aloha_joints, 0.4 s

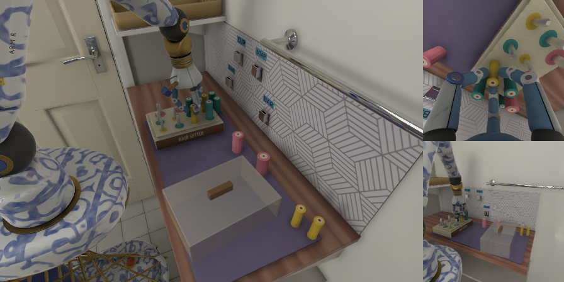R joints -25 22 18 108 -13 45 -65, 419 279 109, 10 3 -99, -41 91 -1, 21, tips 0 -18 146, 16 9 146, -17 9 146. Torso joints 528. Base. Camera 430 -358 523, 5 75 -66, 99 -10 -3
[-0.428, 0.391, 0.307, 1.890, -0.220, 0.791, -1.135, 0.15, 0.000, -0.018, 0.146, 0.016, 0.009, 0.146, -0.017, 0.009, 0.146, 0.528, 0.000, 0.000, 0.000]

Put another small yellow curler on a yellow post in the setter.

[-0.425, 0.381, 0.310, 1.884, -0.214, 0.806, -1.140, 0.20, 0.000, -0.022, 0.146, 0.019, 0.010, 0.146, -0.019, 0.011, 0.146, 0.528, 0.000, 0.000, 0.000]
